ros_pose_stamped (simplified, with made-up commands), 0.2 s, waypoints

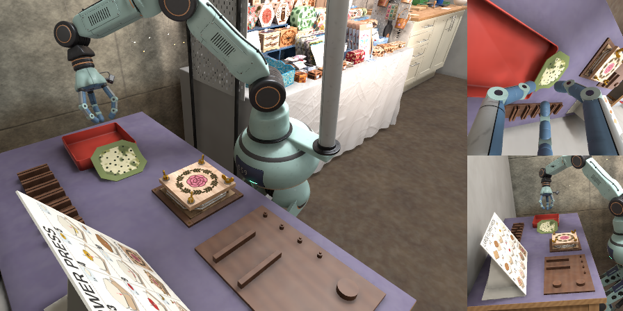R 420 -265 135, 3 46 -89, 6 88 46, 36, tips 0 -26 147, 22 13 146, -23 13 147. Base. Camera 690 650 560, -56 -62 -54, -75 66 1
pose: {position: {x: 0.4199, y: -0.2648, z: 0.1353}, orientation: {x: 0.033, y: 0.971, z: 0.239, w: 0.006}}
gripper: {position: 0.0356}
thumb: {thumb_x: 0.0000, thumb_y: -0.0259, thumb_z: 0.1465}
index: {index_x: 0.0224, index_y: 0.0125, index_z: 0.1461}
middle: {middle_x: -0.0225, middle_y: 0.0128, middle_z: 0.1466}
base: {forward: 0.0000, left: 0.0000, turn_left: 0.000}

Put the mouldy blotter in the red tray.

pose: {position: {x: 0.4211, y: -0.2625, z: 0.1247}, orientation: {x: 0.032, y: 0.963, z: 0.267, w: 0.008}}
gripper: {position: 0.0357}
thumb: {thumb_x: 0.0000, thumb_y: -0.0260, thumb_z: 0.1465}
index: {index_x: 0.0225, index_y: 0.0125, index_z: 0.1461}
middle: {middle_x: -0.0226, middle_y: 0.0128, middle_z: 0.1465}
